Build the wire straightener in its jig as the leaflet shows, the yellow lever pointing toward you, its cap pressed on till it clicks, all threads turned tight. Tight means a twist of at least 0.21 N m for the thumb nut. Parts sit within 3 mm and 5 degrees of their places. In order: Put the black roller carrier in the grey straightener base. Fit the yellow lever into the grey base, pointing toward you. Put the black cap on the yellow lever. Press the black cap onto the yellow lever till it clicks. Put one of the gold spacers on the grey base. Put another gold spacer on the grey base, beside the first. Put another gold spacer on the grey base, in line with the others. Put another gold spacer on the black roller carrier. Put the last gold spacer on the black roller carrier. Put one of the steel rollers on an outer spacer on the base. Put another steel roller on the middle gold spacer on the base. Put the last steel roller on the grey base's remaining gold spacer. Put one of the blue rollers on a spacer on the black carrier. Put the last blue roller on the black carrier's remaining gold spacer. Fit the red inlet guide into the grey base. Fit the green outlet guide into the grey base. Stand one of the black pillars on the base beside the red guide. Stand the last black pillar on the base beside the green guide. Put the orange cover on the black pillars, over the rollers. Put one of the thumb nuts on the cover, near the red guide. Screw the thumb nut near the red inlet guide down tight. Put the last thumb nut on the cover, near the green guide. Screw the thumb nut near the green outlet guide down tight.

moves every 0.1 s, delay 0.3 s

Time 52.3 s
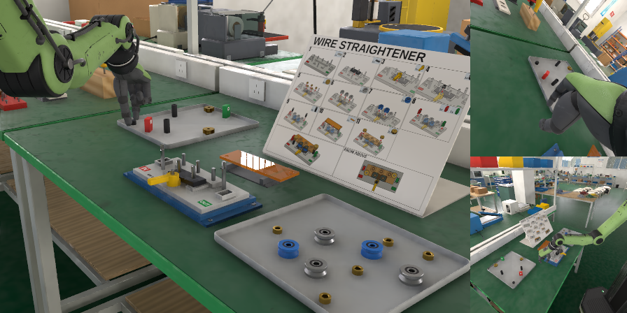C520 R445580532502600499520501598018t515524624i515570626m506544574r490540566e430531435

hold
R501500500
hold
B506500501
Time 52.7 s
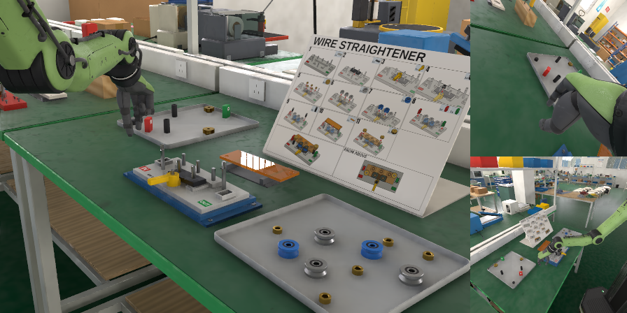C520 R446585533500600500523500597018t515524624i515570626m506544574r490540566e430530437

R500500500500500500500 B518500505
B533500508
B546500510
B555500512
B560501515
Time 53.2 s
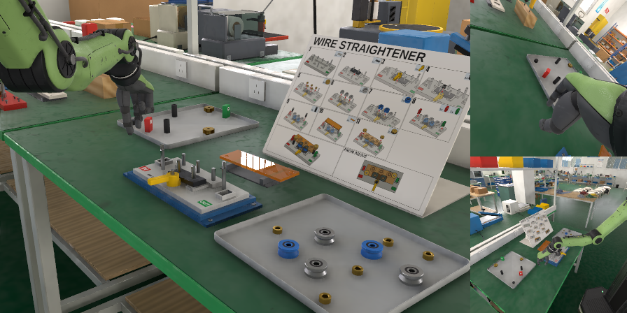C520 R446585534500600500523500597018t515524624i515570626m506544574r490540566e430531440

B562501516
B559501515
B552500513
B541500511
